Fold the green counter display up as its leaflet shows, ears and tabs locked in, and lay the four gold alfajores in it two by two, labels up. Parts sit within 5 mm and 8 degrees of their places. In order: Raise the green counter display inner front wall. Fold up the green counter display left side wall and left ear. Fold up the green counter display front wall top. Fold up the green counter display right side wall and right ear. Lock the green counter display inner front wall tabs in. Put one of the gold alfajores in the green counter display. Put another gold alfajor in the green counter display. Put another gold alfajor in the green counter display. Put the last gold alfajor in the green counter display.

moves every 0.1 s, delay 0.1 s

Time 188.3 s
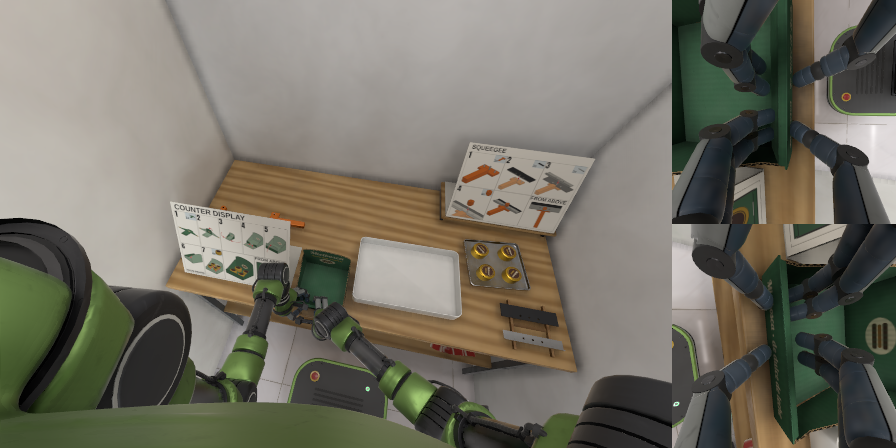C558 R486743313480574565516437576030t500476644i512523646m488524646e556656235 L472743316537591519470531410013t500513643i512483646m488483646e450655241 E512558

Rt500492501
Rt500492501 Lt500484493i500518492m500518492
Rt500491501
Rt500490502
Rt500490502
R502500497t500489502
R504498497t500489502
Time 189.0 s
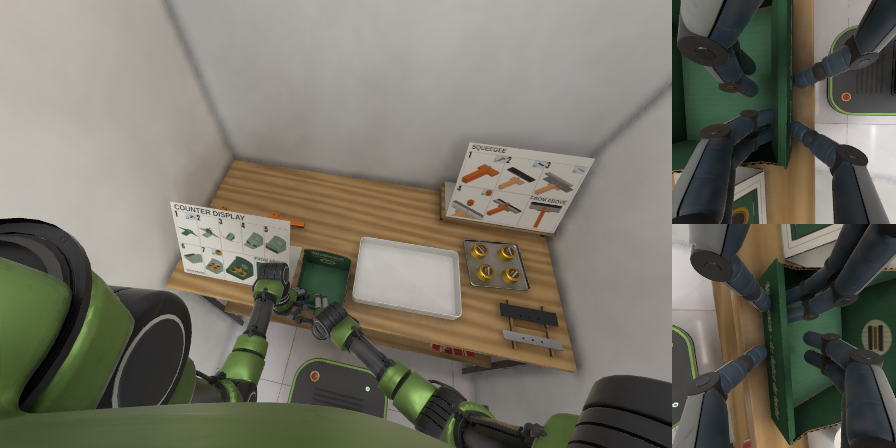C558 R485742313480573565517437576041t500471645i512529647m488529646e556656235 L472743316537591519470531410013t500513643i512483646m488483646e450656241 E512558

R508496496499499500500t500489502
R514496495499498500500t500490501
R520497494497497500500
R525497493496496500500t500495500
R526497495489494501500t500497500
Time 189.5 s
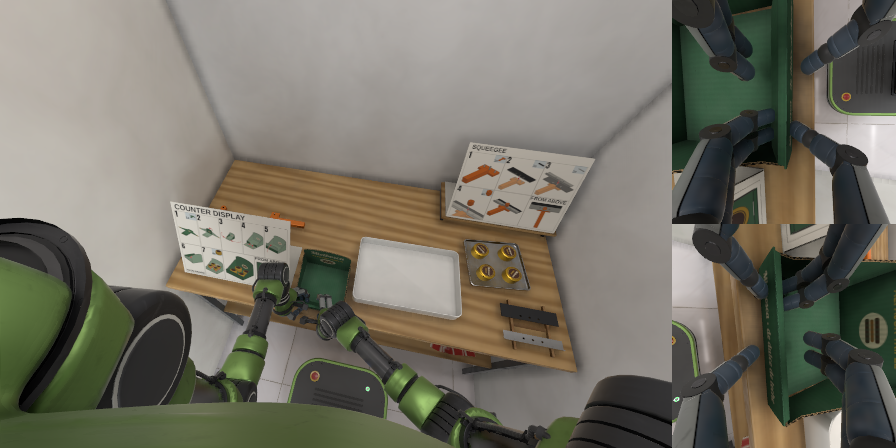C558 R490741312479575563515439578049t500463646i512529647m488529646e558656232 L472743316537591519470531410013t500513643i512483646m488483646e450655241 E512558

R523495497478491501500t500501500
R517493500470490502500t500504500
R512492501466490502500t500506499
R508493501471492502500t500506499
R504495501482495501500
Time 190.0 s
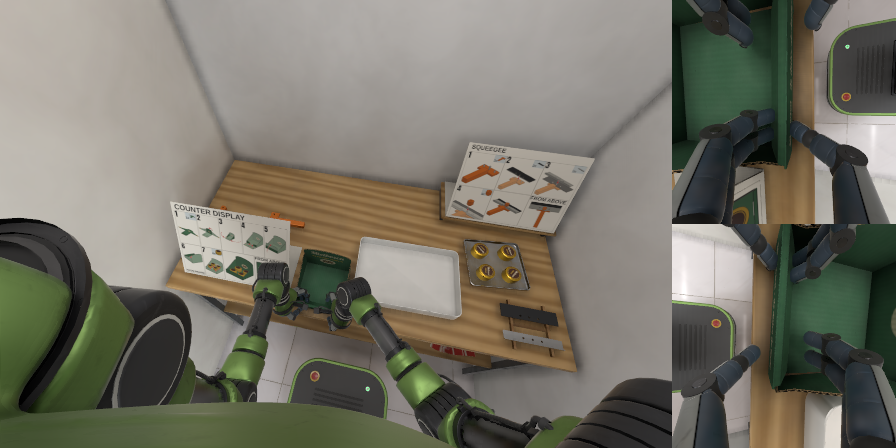C558 R498739311471590532505469595047t500466646i512529647m488530646e556656237 L472743316537591519470531410013t500513643i512483646m488483646e450656241 E512558

hold
R501499498497499500500 Lt500485494i500519492m500519492
hold
hold
Rt500504500i500496500m500496500
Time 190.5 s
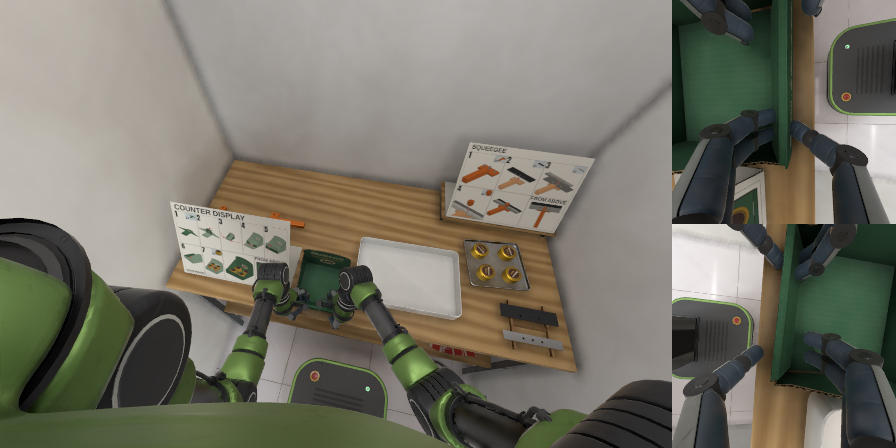C558 R498738311469593520502480598044t500468645i512529647m488530646e553655244 L472743316537591519470531410013t500514643i512484646m488484646e450655241 E512558

Ri500495500m500495500
Rt500505500i500495500
Rt500505500i500496500m500496500
R500499499t500503499i500497499
Rt500509498i500493498m500493499
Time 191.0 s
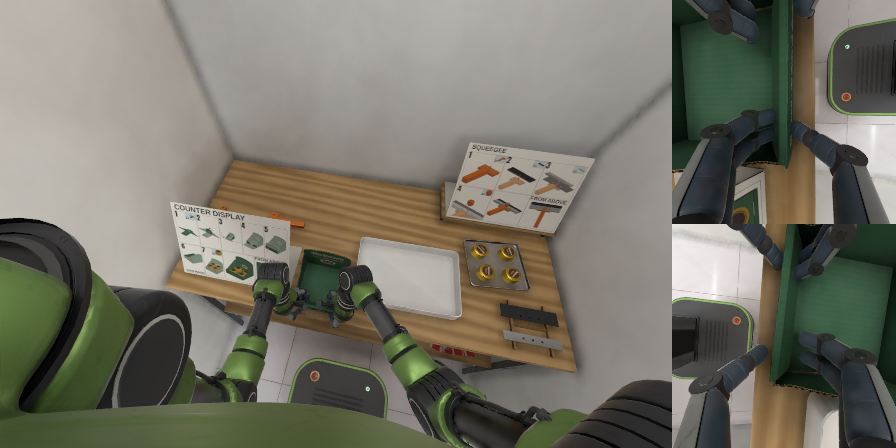C558 R498738311469593520502480598032t500475645i512524647m488524646e553655244 L472743316537591519470531410012t500514643i512484646m488484646e450655241 E512558

R500500499499500500500t500502500i500498500m500499500
R500504501493501501500t500506499i500495499m500496499
R501509502486502502500t500497501i500503501m500502500
R501513503481503503500t500497501
R500513503480504503500t500496502
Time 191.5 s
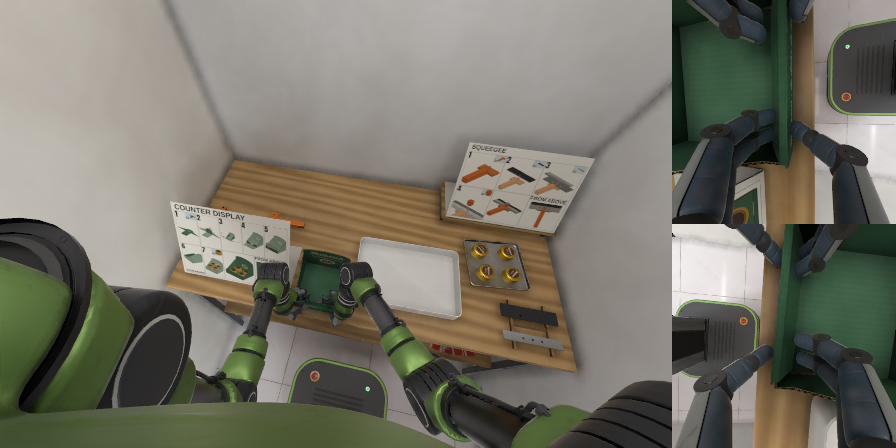C558 R498741311468594509504492600027t500478645i512521646m488522646e550654251 L472743316537591519470531410012t500514643i512484646m488485646e450656241 E512558

R500508502485503503500t500498501
hold
Rm500501501
R501500498499500500500t500505500i500496500m500497501
Rm500496500
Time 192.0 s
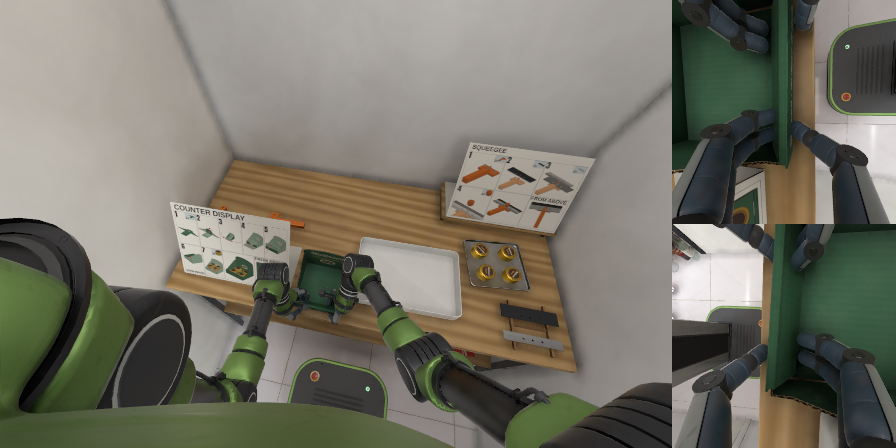C558 R498743311466594497507505600030t500476646i512523646m488523646e547651259 L472743316537591519470531410012t500514643i512484646m488485646e450655241 E512558

Rt500504498i500497499m500497499
Rt500510497i500493498m500493498
Rt500501500i500499500m500499500
Rt500498501i500497501m500501501
R500499499t500503499i500499500m500497499
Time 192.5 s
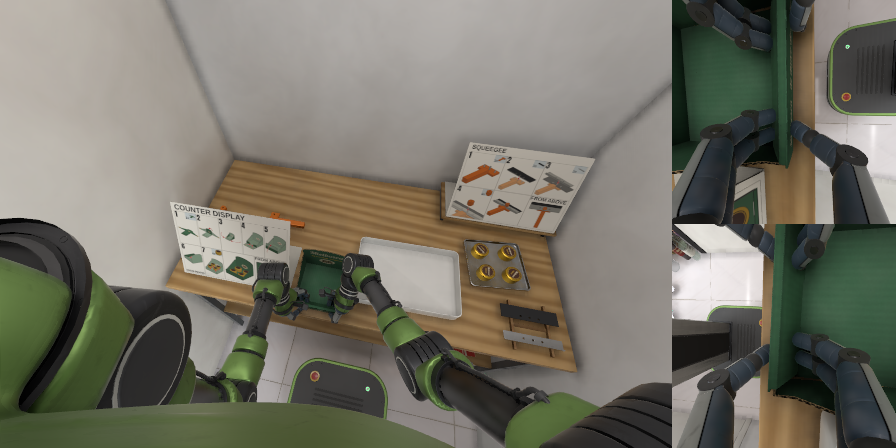C558 R498743311466594497507506600020t500481645i512518646m488519646e547651260 L472743316537591519470531410012t500514643i512484646m488485646e450655241 E512558

Rt500514495i500491497m500490497
Rt500523489i500485493m500483493
Rt500523489i500484493m500482493
R500500499t500522489i500482493m500481493
hold
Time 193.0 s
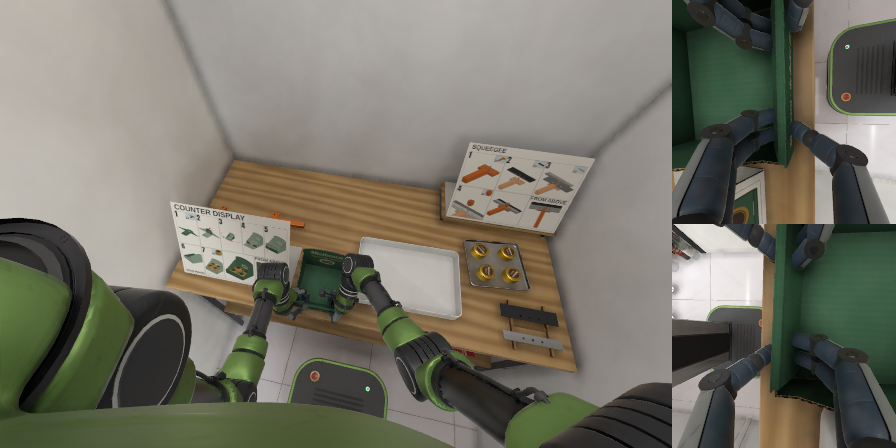C558 R498743311466594497507505600016t500484644i512516646m488518646e547651260 L472743316536591519470531410012t500514643i512484646m488485646e450655241 E512558

R499500498
L501499499501500500500i500519491m500516492
R499500496
R499500496
hold
hold
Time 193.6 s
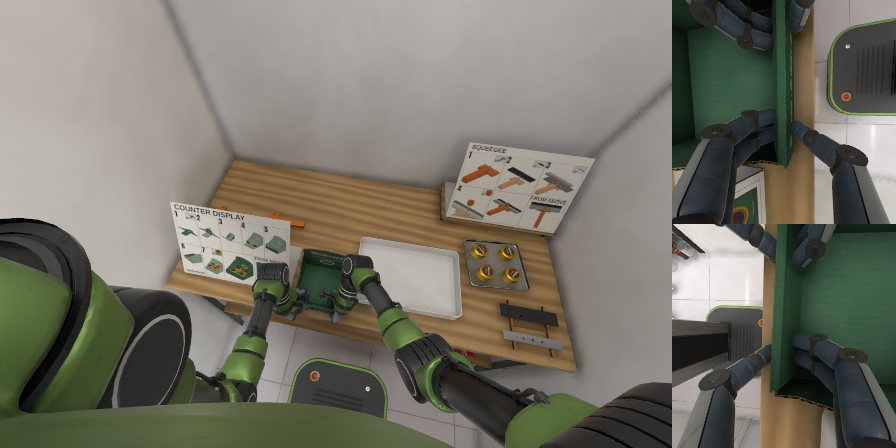C558 R498743311466594498507505600016t500484644i512516646m488517646e547651259 L472743316536591519471531410012t500514643i512484646m488485645e450655241 E512558

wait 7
Rt500511496i500491497m500491497
Rt500499500i500499500m500499500
Rt500498500i500502500m500502500
Rt500498500i500503500m500503500
hold
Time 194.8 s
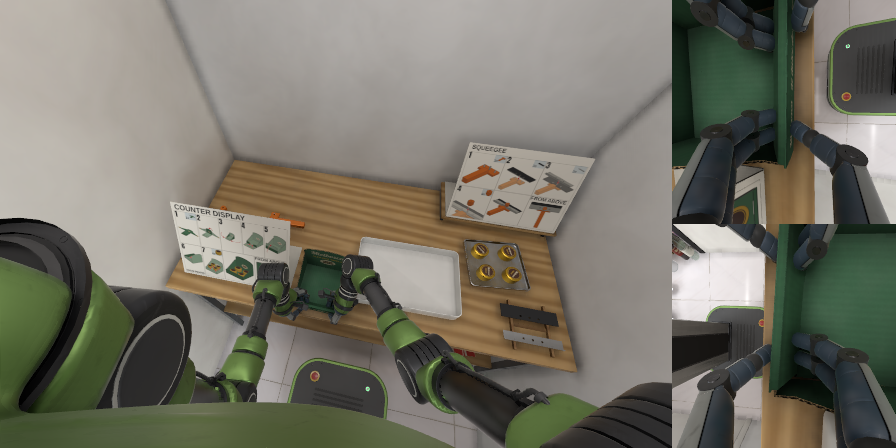C558 R498743311466594498507505600019t500482644i512518646m488519646e547651259 L472743316536591519470531410012t500514643i512485645m488485645e450655241 E512558

hold
hold
R500500499 L500500499
R500500500498500499500
R501499501494500497500
R501499502491500495500
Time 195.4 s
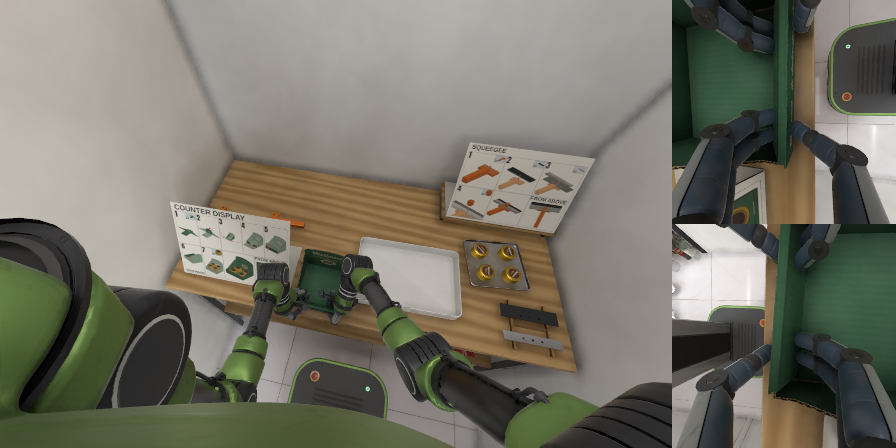C558 R498744311466594496507507600022t500481644i512520646m488521646e547651260 L472743316536591520470531410012t500514643i512485645m488485645e450655241 E512558

R502499503489500494500
R501499503491500495500
hold
hold
R501499499
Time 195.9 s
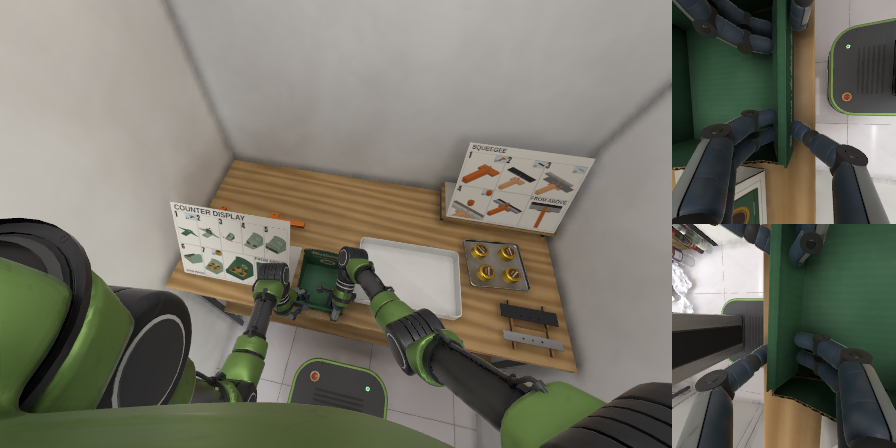C558 R498744311472595485508518598023t500480645i512520646m488521646e543646270 L472743316537591519470531410012t500514643i512485645m488485645e450655240 E512558

Rt500498501i500497501m500496501
hold
R500500498i500496500m500501500
R500500498t500505499i500498499m500498499
Rt500514495i500493497m500492497
Rt500510496
